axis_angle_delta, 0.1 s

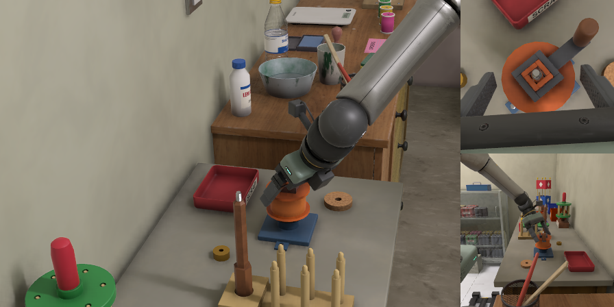R 532 38 854, 48 -35 -81, -58 -81 0, 99. Camera 293 1104 1518, 27 -84 -47, -96 -28 -5

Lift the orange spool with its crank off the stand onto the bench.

gripper: 9.6
